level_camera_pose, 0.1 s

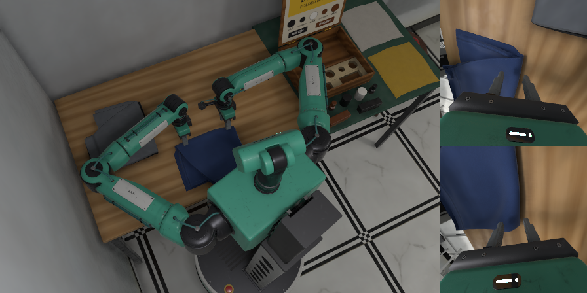R 61 1478 777, 7 99 -16, -41 17 89, 44. L -114 1479 703, 8 98 -15, -41 17 89, 42. Base. Camera 1559, 2 91 41, 100 -3 0
R515869444507599484459517589044 L472870426508598485459517589042 B500500500

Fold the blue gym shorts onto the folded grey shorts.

R515873445507599485459517590044 L471874426508599486459516590041
